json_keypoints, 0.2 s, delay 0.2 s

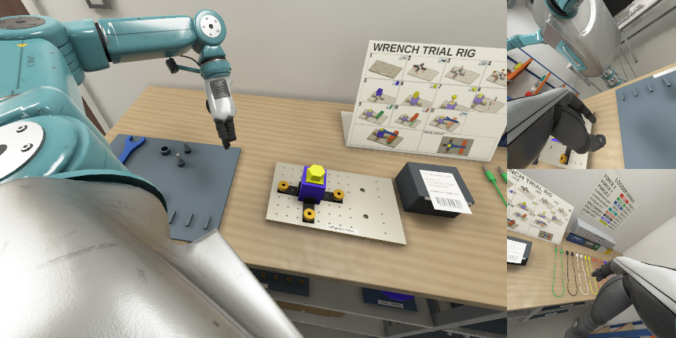R 537 -279 345, 1 1 -100, 100 0 1, 96, tips 15 -12 123, 21 106 124, 4 106 125. L 314 415 148, -1 -4 -100, 33 94 -4, 16, tips 15 -24 124, 16 -65 125, 6 -44 74. Base. Head 50 50. Camera 104 59 519, 42 49 -76, 76 -65 0
{"right": {"points": [536.6, -280.0, 464.5, 479.2, -279.0, 344.2, 595.2, -279.3, 344.8], "thumb": [15.0, -12.0, 123.1], "index": [21.2, 105.6, 124.2], "middle": [4.1, 106.3, 125.3]}, "left": {"points": [315.7, 419.5, 267.7, 320.1, 431.3, 147.0, 308.4, 397.7, 148.6], "thumb": [15.1, -23.9, 124.4], "index": [15.6, -65.0, 125.2], "middle": [6.0, -44.0, 74.1]}, "base": [0.0, 0.0, 0.000], "head": [0.868, 0.867]}

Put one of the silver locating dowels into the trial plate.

{"right": {"points": [536.7, -279.9, 464.5, 479.3, -279.0, 344.2, 595.3, -279.3, 344.8], "middle": [4.0, 106.3, 125.3]}, "left": {"points": [280.8, 474.7, 267.7, 284.9, 485.6, 147.1, 273.4, 453.6, 148.6], "thumb": [15.2, -26.6, 124.1], "index": [14.8, -66.9, 124.7], "middle": [6.0, -44.3, 74.4]}, "base": [0.0, -0.2, 0.000], "head": [0.866, 0.866]}
